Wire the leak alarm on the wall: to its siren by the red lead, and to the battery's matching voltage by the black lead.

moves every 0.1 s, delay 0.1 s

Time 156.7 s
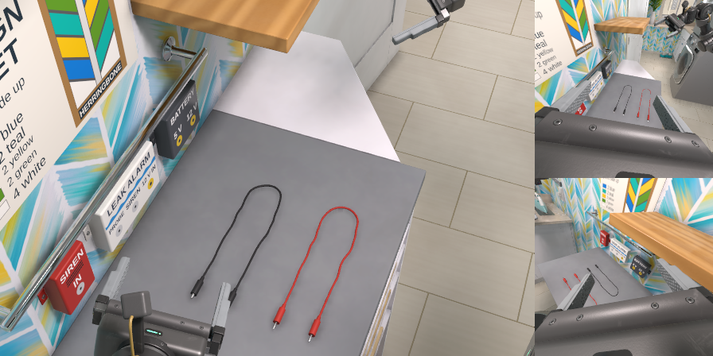C550 R537684496410531469457458580110e642705507 L467681367510530595597520483110e475705260

hold
R500502500 L500502500
R500507500e500507500 L500507500e500507500
R500514500e499515500 L500515500e500515500
R500522500e501521500 L500522500e500521499
R500527500e503525499 L500526500e501525498
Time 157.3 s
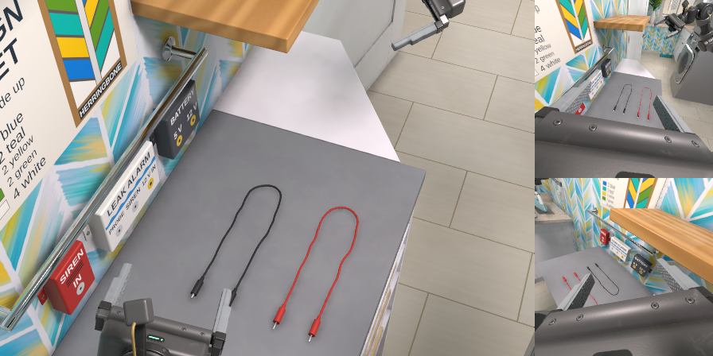C550 R537689496410531469457458580110e642710507 L467687367510530595597520483110e475710260

R500528500e503526499 L500527500e501526498
R500524500e500524500 L500524500e500524500
R500523500e500523500 L500523500e500523500
R500521500e499522500 L500521500e500522501
R500520500e500520500 L500520500e500520500
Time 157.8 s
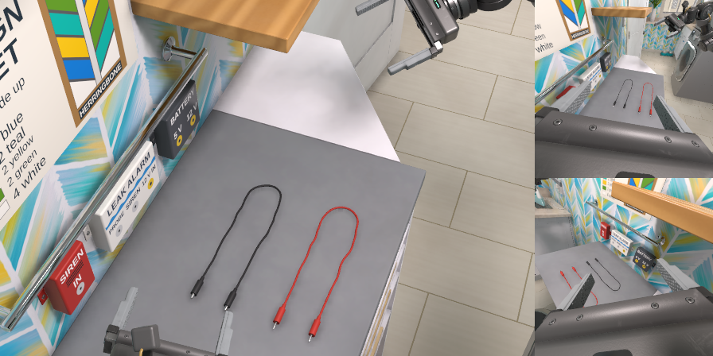C550 R536703496410531469457458580110e643723507 L467700367510530595597520483110e475723259

R500519499e500519500 L501520500e500520500
R501518499e500519500 L501519499e500519500
R500517500e499518500 L500517500e500517500
R500516500e500517500 L500516500e500516500
R500518500e500518500 L500518500e500518500
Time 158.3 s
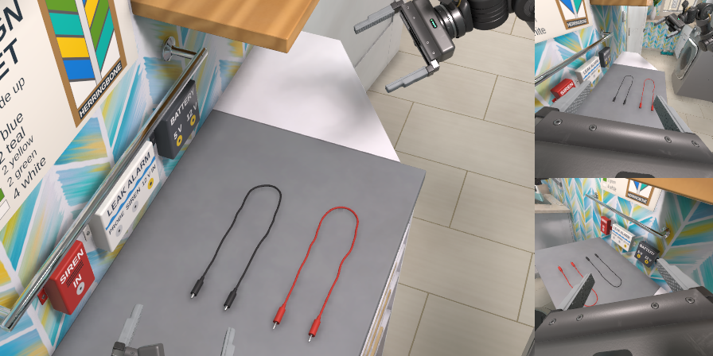C550 R536712496410531469457458580110e643732507 L467710367510530595597520483110e475732259

R500515500e499517501 L500515500e499517501
R500509500e496513501 L500509500e498513503
hold
hold
hold
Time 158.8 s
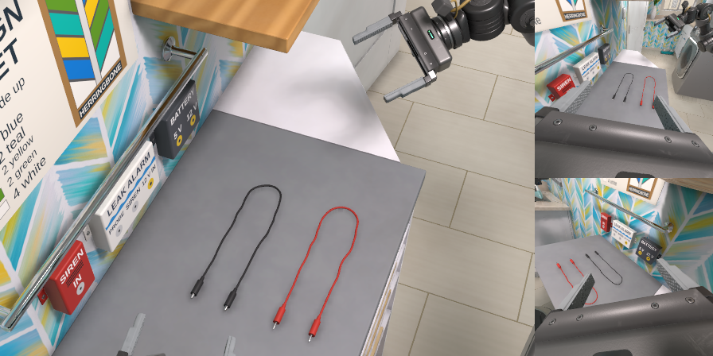C550 R536716496410531469457458580110e641737507 L467714368510530595597520483110e475737260

hold
R500501500
B500500501
B501500511
B503500528
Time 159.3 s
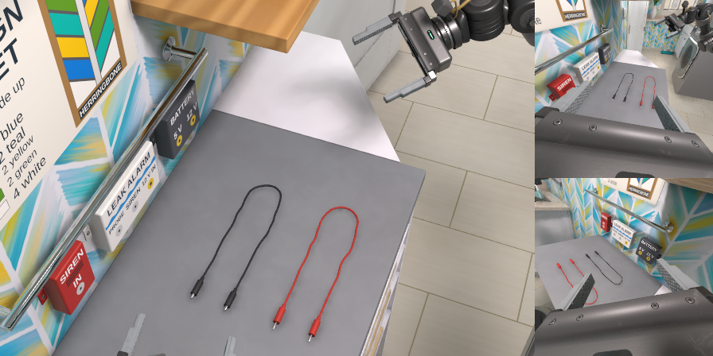C550 R535716496411531468457458580110e640737507 L467714366509530595597520484110e476737259

R498500499 L499501498 B504500545
L498501497 B505500552
R498500498 B505500548
B504500534
B501500515
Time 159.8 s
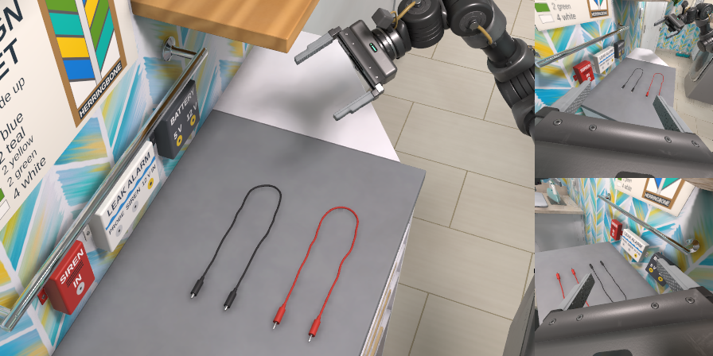C550 R509716482417532453444458571110e611737511 L463714343494530595598520500110e490737239

R503500503 L502500503
hold
hold
hold
hold
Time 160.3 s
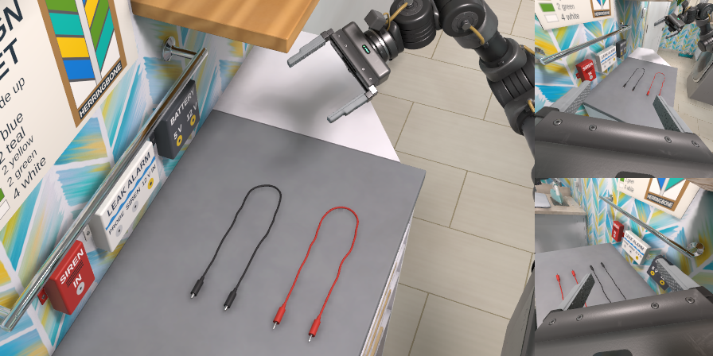C550 R509716482417531453444458571110e611737511 L464714343493530595598520501110e491737239

hold
R501500500
hold
hold
R498503492500499499460
R497508484500498497460
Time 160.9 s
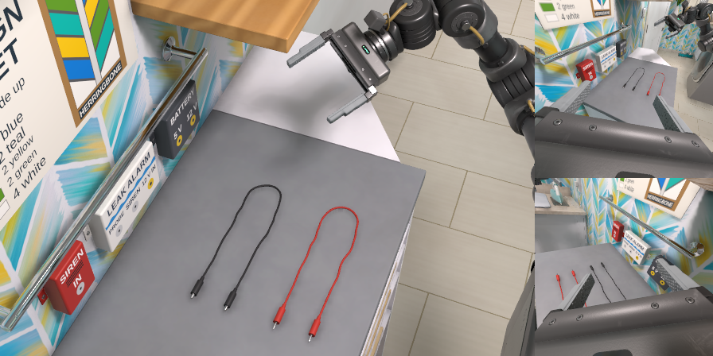C550 R509716482417531453444458571110e611738511 L464714343493530595598520501110e491737239

R494515471500495494460
R491520461500493491500e477498499
R490525453499490488500e473493499
R491526452499489486500e472491497
R493527453499488485460e469487497
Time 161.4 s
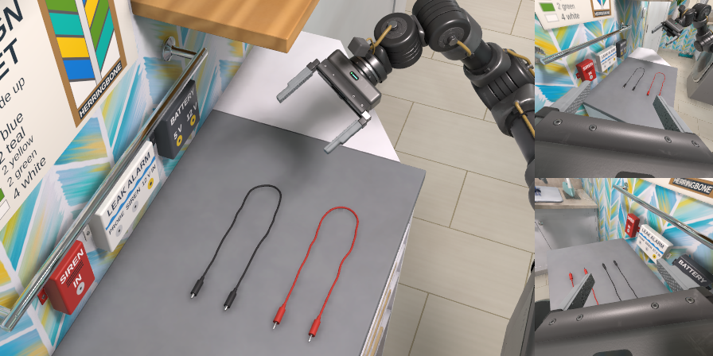C550 R506726464429543444430468564100e599736510 L464714343493530595598520501110e491737239

R493527456500488485460e468486495
R493529456500487485460e466487493
R493531456499488485464e462493492
R493532456499489486500e465495489
R493534457499490488500e466501488
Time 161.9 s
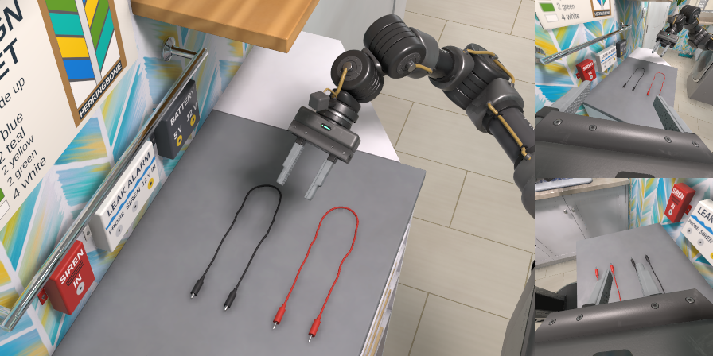C550 R502741441457558431412490547029e581731506 L464714343493530595598520501110e491737239

R492537458500493492500
R492540461500496495500
R492542465
R492544470
R494545476
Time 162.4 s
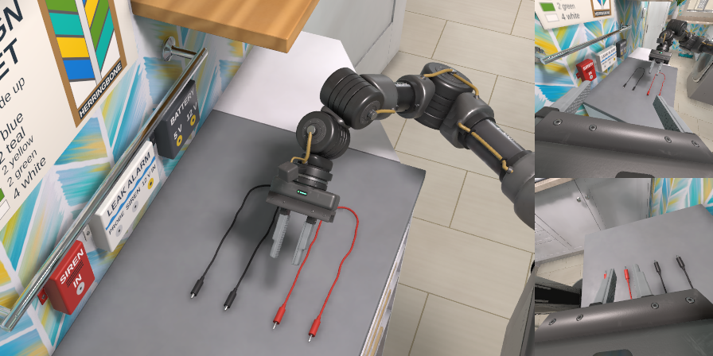C550 R498761420470562427408500539028e569741500 L463714343493530595598520501110e491737239

R496545483
R498536491
R499525496
R500512499
hold
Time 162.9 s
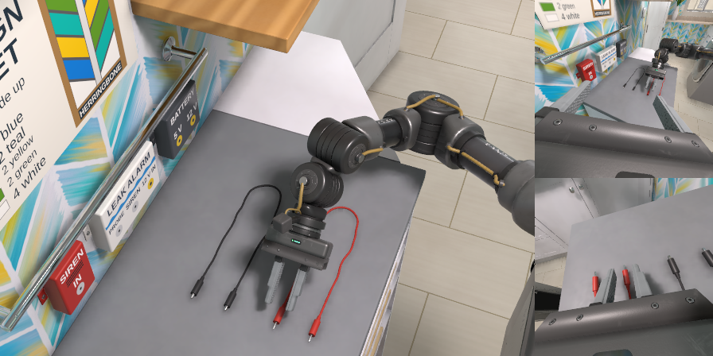C550 R497780414470562427408500539028e568751497 L464714343493530595598520501110e491737239

hold
hold
R500501501
R500503501
R500505501500499500500
R500506501
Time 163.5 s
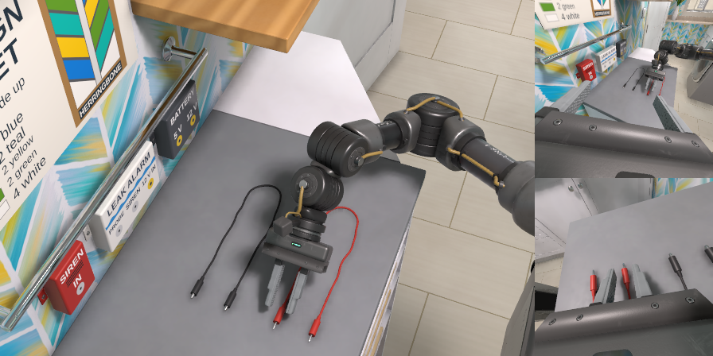C550 R497781414470562427408500539028e568752497 L464714343493530595598520501110e491737239

R501506501500499500500
R501506500500499500500
R500506500
R500505500
R500504500
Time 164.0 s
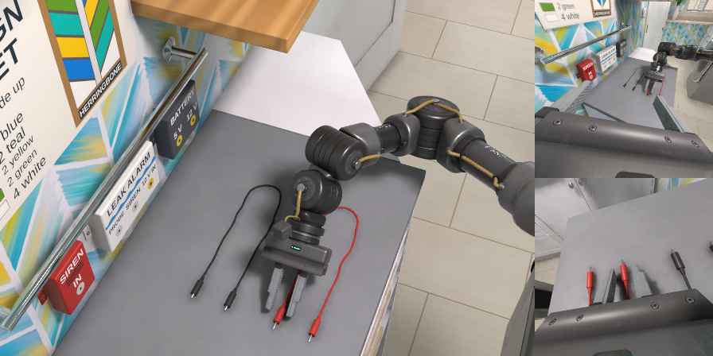C550 R497784414471562427407500537028e568753497 L464714343493530595598520501110e491737239

R500503500
R500503500
R500503500
R500504501
R500500500
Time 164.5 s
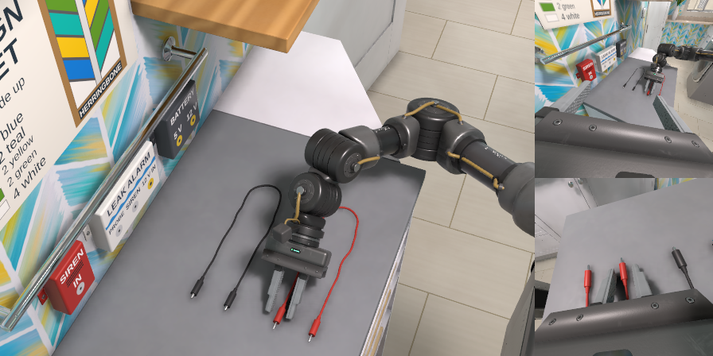C550 R497785414471561427407500537028e569754497 L464714343493530595598520501110e491737239

hold
hold
hold
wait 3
R500500501500500500472
hold
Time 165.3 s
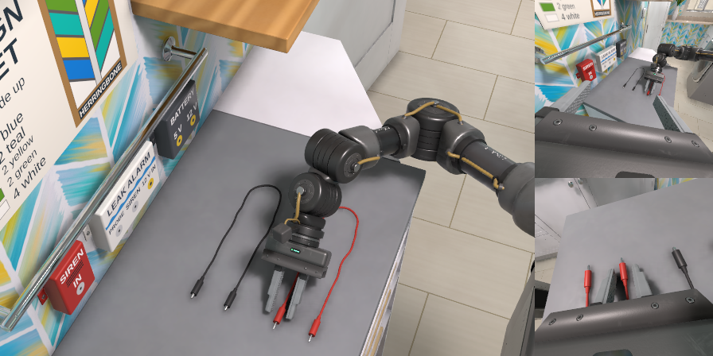C550 R497785414471562427407500537028e569754497 L464714343493530595598520501110e491737239

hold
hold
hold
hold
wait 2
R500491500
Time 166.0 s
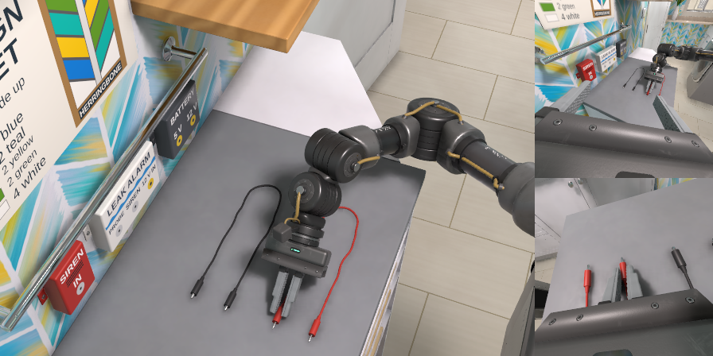C550 R497785414471562427407500537011e569754497 L464714343493530595598520501110e491737239

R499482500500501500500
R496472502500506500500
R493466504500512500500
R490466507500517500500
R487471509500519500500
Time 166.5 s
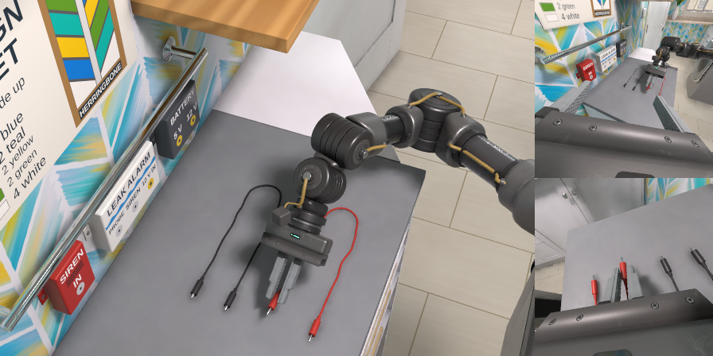C550 R494772416460562432414500551012e568747498 L464714343493530595598520501110e491737239

R485476511500520500500
R484479512500520500500
R483482512500520501500
R482485512500520501500
R481487514500520500500
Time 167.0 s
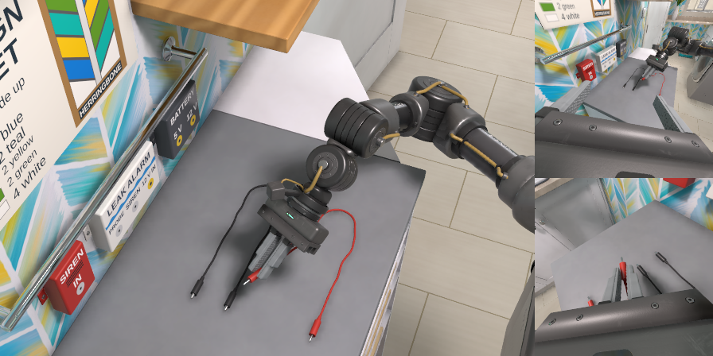C550 R485761422439561450437500578011e566741498 L464714343493530595598520501110e491737239

R482490514500519500500
R481491514500520500500
R481493515500520500500
R481494515501520500500e485477491
R481496515501520500500e485472492
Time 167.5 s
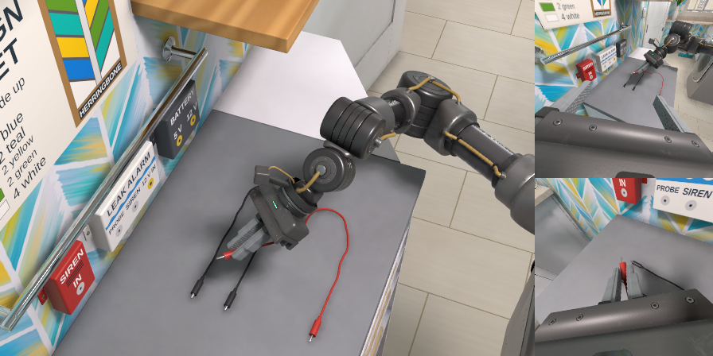C550 R475757429425562475468500595011e559733494 L464714343493530595598520501110e491737239

R481496515500520500500e485468490
R481497515500520500500e486467488
R480498516500520500500e482465483
R479499516500520500500e483465481
R478500517500520500500e481466477
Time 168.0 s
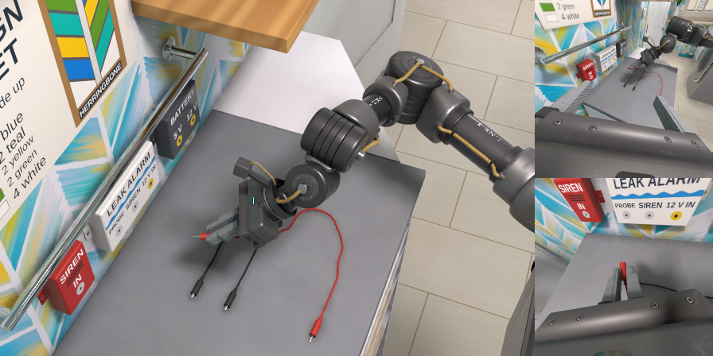C550 R465756437421562502503501600011e551716487 L464714343493530595598520501110e491737239

R478501517501519500500e480467473
R475502519501520500500e478474470
R472503520500519500500e478481469
R470503518500514500500e483487475
R472504515500507500500e487496483
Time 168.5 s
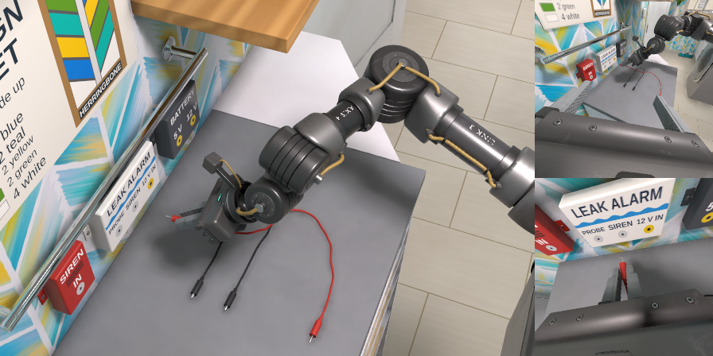C550 R451757447426561528535500594011e542704473 L463714343493530595598520501110e491737239

R479504511500503500500
R486503508
R492502504
hold
hold
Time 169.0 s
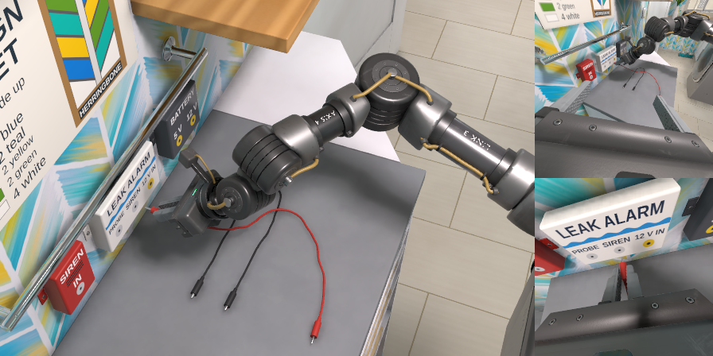C550 R444758450427561530538500593011e539706471 L464714343493530595598520501110e491737239

hold
hold
R499500500
R497501500
R495502500
R495501500
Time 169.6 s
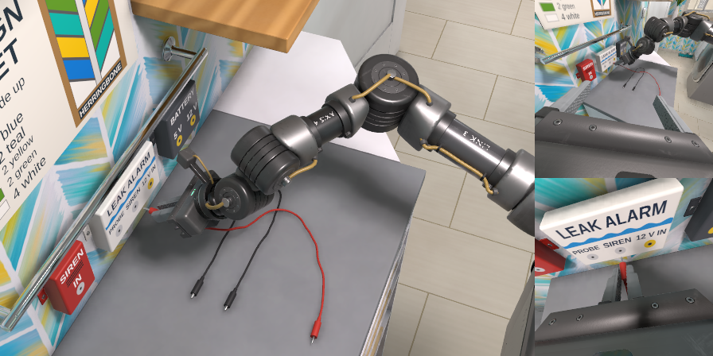C550 R442758450427561530537500593011e539706470 L464714343493530595598520501110e491737239

R495500501
R495500502
R495500502
R494500502
R494500503
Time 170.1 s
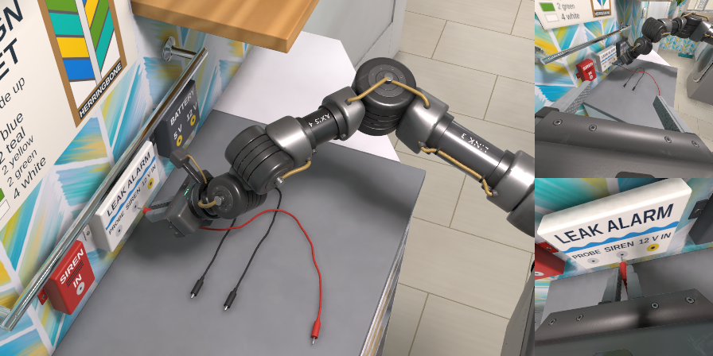C550 R440759451427561529537500593011e538707469 L464714343493530595598520501110e491737239

R495500503
R495500503
R494500502
R493500502
R492500503
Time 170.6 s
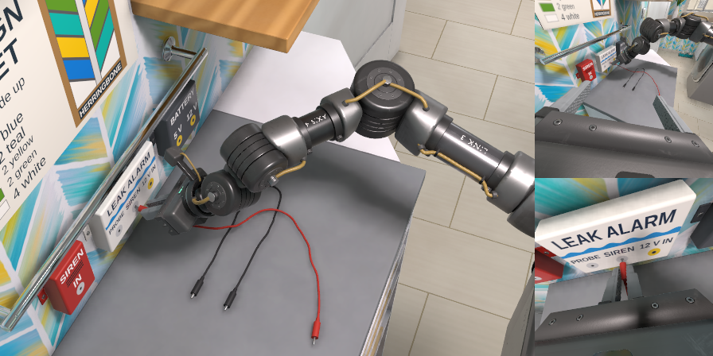C550 R437759452427562530538500593011e537707468 L464714343493530595598520501110e491737239

R492500503
R491500503
R489501504
R487501505
R487501505
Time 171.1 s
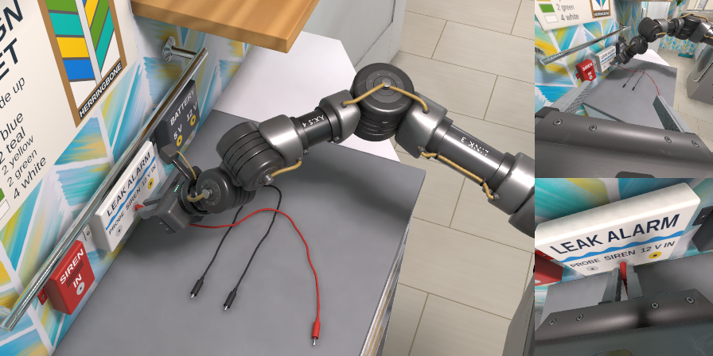C550 R436759453428563529537500593011e536708467 L464714343493530595598520501110e491737239

R498502501500500500500
R498501501500500501500
hold
R497501500
hold
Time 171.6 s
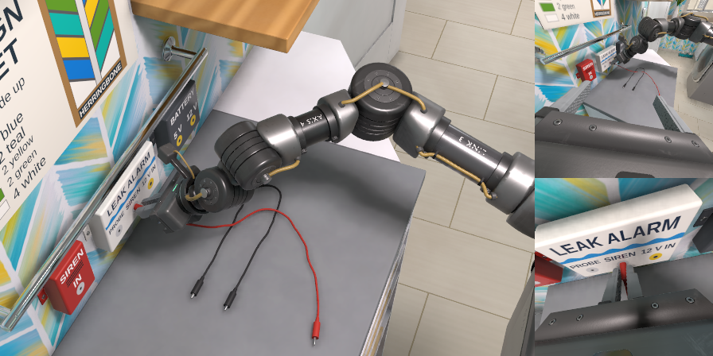C550 R436759453428563529537500593011e536707467 L464714343493530595598520501110e491737239

hold
R497501500500500502500
R498500499
R499500499
R500500499
hold
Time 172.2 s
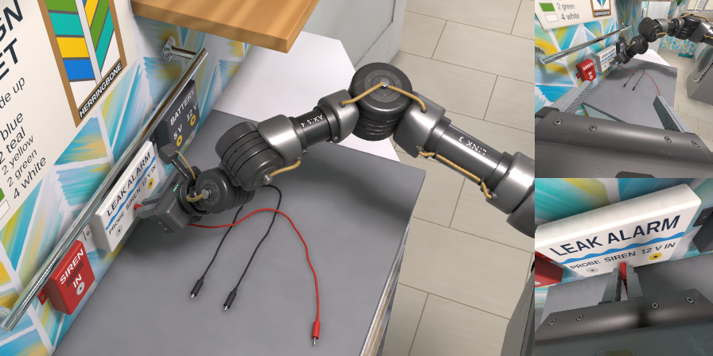C550 R436759453427562530538500593011e536707467 L464714343493530595598520501110e491737239

hold
R500500499500499500517
hold
hold
R500500500
R501499500
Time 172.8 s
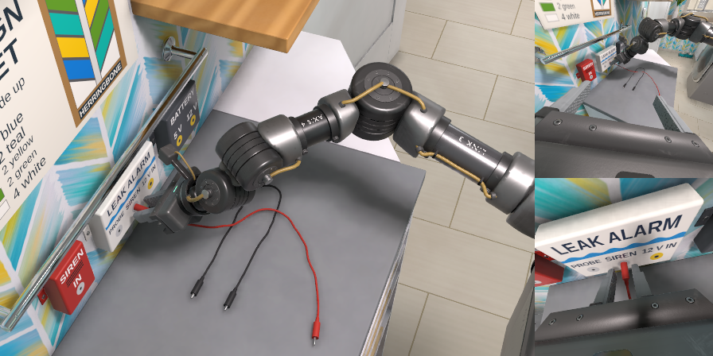C550 R436759452427562529537500593028e536708468 L463714343493530595598520501110e491737239

R507496497
R515492493
R527489487500498500500
R537489481500494500500
R538491479500488500500
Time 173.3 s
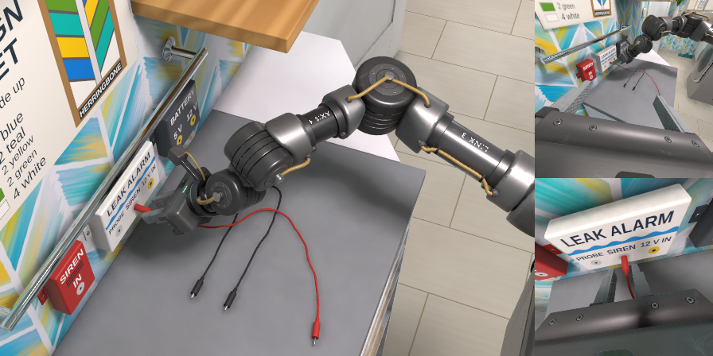C550 R444756448426562527535500594028e541704472 L463714343493530595598520501110e491737239

R534495480500483500500
R529498482500480500500
R526500482500479500500
R524501483500479500500
R523501483500479500500e525507523
